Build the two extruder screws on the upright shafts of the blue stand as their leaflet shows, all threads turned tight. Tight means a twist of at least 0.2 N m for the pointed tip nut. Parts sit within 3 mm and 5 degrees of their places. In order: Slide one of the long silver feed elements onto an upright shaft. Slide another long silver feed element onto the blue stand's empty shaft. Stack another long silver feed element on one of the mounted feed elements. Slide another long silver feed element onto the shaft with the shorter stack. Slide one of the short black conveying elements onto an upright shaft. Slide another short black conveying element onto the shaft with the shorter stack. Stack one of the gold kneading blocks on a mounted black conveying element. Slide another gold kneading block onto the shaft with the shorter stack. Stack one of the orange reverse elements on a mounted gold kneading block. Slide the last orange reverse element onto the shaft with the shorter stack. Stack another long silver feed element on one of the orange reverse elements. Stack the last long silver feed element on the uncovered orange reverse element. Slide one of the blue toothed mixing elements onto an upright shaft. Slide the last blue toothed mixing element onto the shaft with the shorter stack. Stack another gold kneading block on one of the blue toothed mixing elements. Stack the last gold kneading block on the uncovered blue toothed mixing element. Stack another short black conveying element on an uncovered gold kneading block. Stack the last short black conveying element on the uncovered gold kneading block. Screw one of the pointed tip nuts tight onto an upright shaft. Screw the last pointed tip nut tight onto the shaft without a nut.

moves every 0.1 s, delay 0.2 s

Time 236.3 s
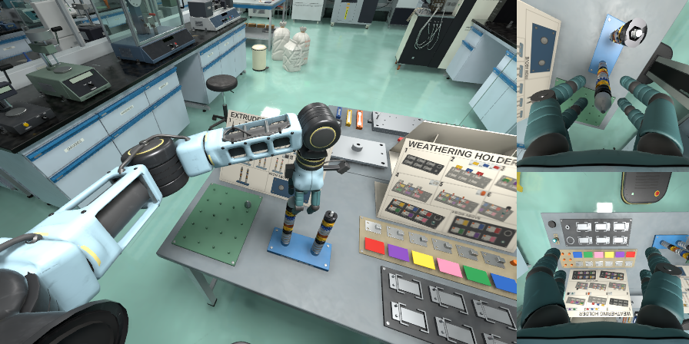C546 R626566271500600500405500532112t519434631i519566631m481566631r481434631e617528197 L527613336500600500516500401045t519531631i519469631m481469632r481531631e453572323 E519546

L490499506500432500500
L490500504501442500500
L492500502501455500500
L495500501501473500500
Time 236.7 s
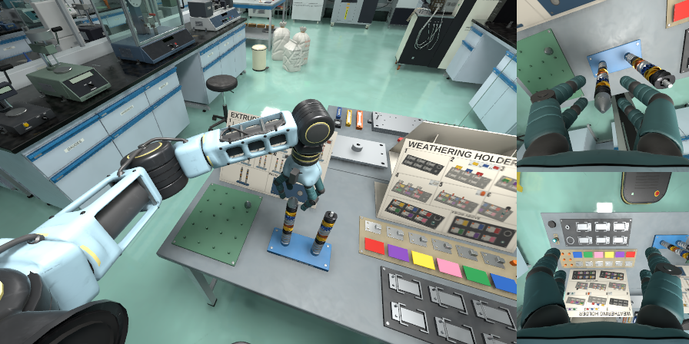C546 R626566271500600500405500532112t519434631i519566631m481566631r481434631e617529197 L525613339500600499586500450045t519531631i519469631m481469632r481531631e452574322 E519546

L497500499500488500500
hold
L498499499
hold
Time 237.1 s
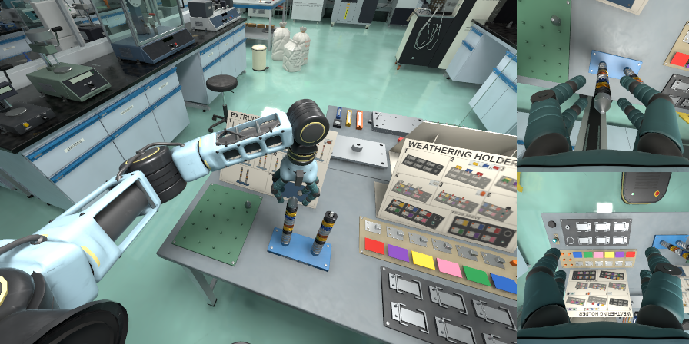C546 R626566271500600500405500532112t519434631i519566631m481566631r481434631e617529197 L523613340500600500599500489045t519531631i519469631m481469632r481531631e451576322 E519546

Lm500508500r500492500
Lm500509500r500491500
Lm500509500r500491500
Lm500509500r500491500
